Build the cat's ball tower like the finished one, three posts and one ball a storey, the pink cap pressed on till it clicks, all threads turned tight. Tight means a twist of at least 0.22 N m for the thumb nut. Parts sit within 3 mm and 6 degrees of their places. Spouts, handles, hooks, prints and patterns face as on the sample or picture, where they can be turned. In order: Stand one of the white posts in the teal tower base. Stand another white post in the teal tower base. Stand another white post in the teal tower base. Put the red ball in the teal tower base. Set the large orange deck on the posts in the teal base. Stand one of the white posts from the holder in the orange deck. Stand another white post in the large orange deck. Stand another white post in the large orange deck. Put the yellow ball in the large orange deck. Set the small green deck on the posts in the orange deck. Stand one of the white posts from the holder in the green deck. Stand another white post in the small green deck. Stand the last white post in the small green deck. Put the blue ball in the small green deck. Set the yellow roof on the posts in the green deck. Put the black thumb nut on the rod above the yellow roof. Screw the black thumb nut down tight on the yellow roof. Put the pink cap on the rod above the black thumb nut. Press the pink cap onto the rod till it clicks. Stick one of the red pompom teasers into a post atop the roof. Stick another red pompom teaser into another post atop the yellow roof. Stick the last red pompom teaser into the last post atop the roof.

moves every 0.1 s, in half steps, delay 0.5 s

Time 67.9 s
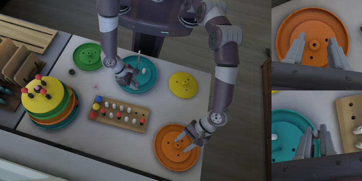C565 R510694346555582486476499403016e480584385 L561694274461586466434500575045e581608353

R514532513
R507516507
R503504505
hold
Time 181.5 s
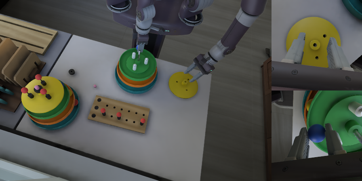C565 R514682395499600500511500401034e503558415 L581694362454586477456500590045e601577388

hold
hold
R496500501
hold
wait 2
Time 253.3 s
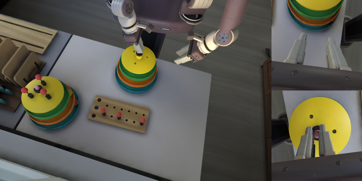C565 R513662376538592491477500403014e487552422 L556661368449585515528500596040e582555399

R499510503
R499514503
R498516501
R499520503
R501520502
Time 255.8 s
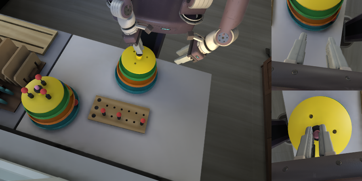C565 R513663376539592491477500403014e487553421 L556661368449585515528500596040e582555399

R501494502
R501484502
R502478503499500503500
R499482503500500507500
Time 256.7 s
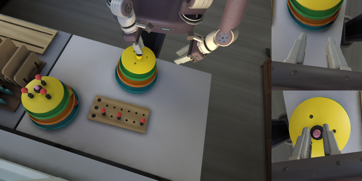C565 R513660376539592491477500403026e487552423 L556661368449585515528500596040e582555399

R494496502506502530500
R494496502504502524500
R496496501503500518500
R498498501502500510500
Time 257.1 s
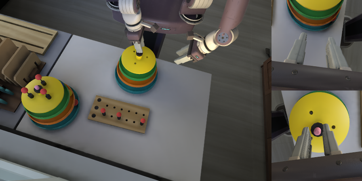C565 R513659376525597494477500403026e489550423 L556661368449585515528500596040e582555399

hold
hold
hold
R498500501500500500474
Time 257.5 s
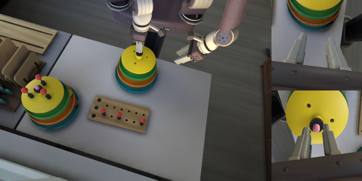C565 R512658376505600499477500403026e493550421 L556661368449585515528500596040e582555399

hold
R499498503
R499498503
hold
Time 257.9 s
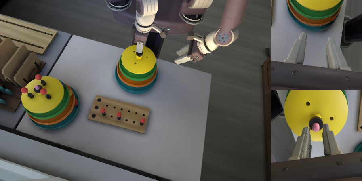C565 R512658376500600500477500403026e494550420 L556661368449585515528500596040e582555399

hold
hold
hold
R498500504
hold
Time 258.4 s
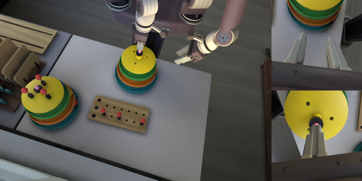C565 R512658376500600500477500403000e494550420 L556661368449585515528500596040e582555399

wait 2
R499500503
R499504503
R498508501
R500510500
R500510500
R499510503
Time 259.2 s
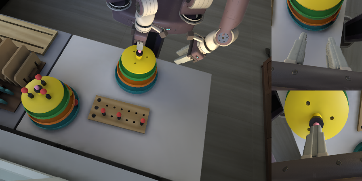C565 R512658376500600500477500403000e494550420 L556661368449585515528500596040e582555399

R499512503
R499516503
R499520503
R499524503
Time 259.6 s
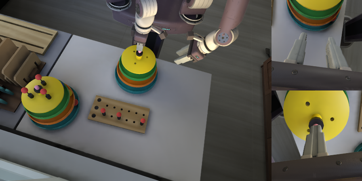C565 R512660376500600500477500403000e495551419 L556661368449585515528500596040e582555399

R499526503
hold
hold
hold
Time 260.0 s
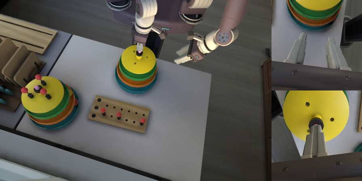C565 R512660376500600499477499403000e495551419 L556661368449585515528500596040e582555398

R499512503502500499500
R499500503
R499488503
R499472503
R496458498500498500500
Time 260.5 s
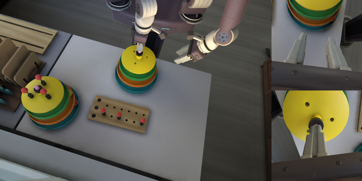C565 R512660376500600499477499403000e495551419 L556661368449585515528500596040e582555398

R490458492500494500538
R476482475501486502500
R460510460501478504500
R447532444501472504500
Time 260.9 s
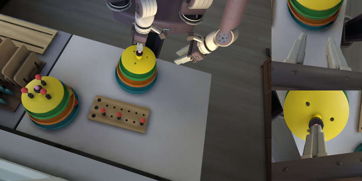C565 R512659376500600500477500403000e495551420 L556661368449585515528500596040e582555399

R437544434499466506500
R434550429500464507500
R435550428498462508500
R439548426497462507500
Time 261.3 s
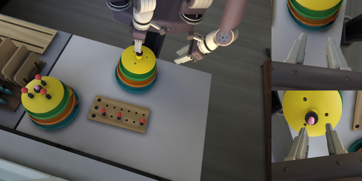C565 R509653373500600500484500401038e492549422 L556661368449585515528500596040e582555399

R442548423496462508500
R445548421496464508500
R449548419495462506500
R452548414495462506500
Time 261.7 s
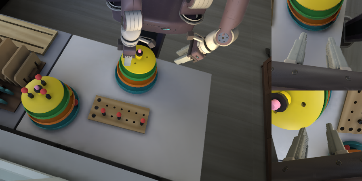C565 R496662359495600501507501400038e491554409 L556661368449585515528500596040e582555399

R456548411495462506500
R459548409495462506500
R461550412495464506500
R468554425493470505500
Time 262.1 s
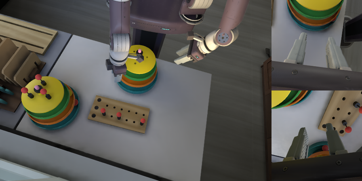C565 R484672342491600498533501406038e488564394 L556661368449585515528500596040e582555399

R475556442495476503500
R485546464495484503500
R494534485
R499518498497498499500
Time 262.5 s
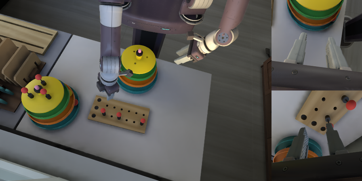C565 R475683324489599493557501418038e484577381 L556661368449585515528500596040e582555399

R500506500
hold
hold
R501512502
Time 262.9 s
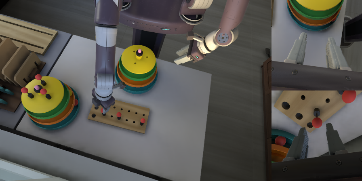C565 R470693313487599489569501427038e481590373 L556661368449585515528500596040e582555399

R499526503
R499532503
R499530503
R499520503
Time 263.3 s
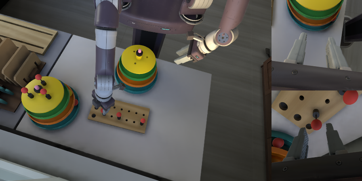C565 R470695313488599488569500428038e481592372 L556661368449585515528500596040e582555399

R501508502
hold
hold
R499498503498500501475
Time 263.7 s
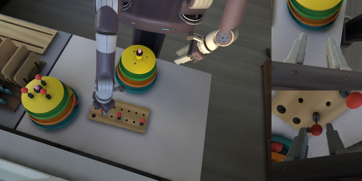C565 R470700313488599489569500428038e481595371 L556661368449585515528500596040e582555399

hold
R499498503500500500500
hold
R498496501
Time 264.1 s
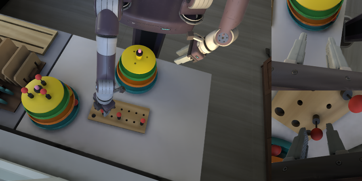C565 R470702313488599488569500428038e481597370 L556661368449585515528500596040e582555399

R500486500
R501470502
R508448509
R517432517
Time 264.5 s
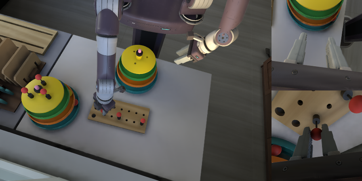C565 R470702313488599488569500428022e481597370 L556661368449585515528500596040e582555399

R536428534
R554434550
R565436559
R567438561
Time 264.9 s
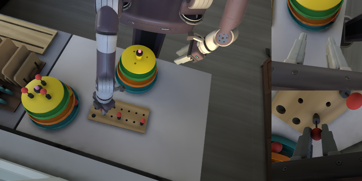C565 R470698313488598488569500428022e481595371 L556661368449585515528500596040e582555399

R566438564
R566438564
R568438563
R567438561
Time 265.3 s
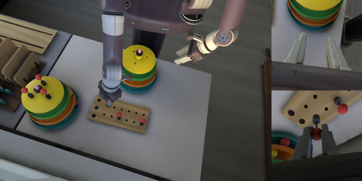C565 R479684321487598487569499428022e485582378 L556661368449585515528500596040e582555399

R567438561
R568438563
R566440564
R566440564
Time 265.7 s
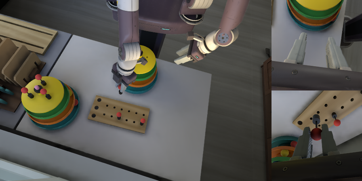C565 R493672333487598487569499428022e492569389 L556661368449585515528500596040e582555399

R564442568
R560446573
R549456585
R535470593
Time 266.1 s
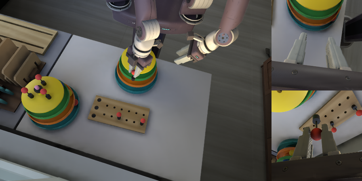C565 R507659345488598487569499428022e497559402 L556661368449585515528500596040e582555399

R515492585
R497516570503500501500
R492542545
R493558525
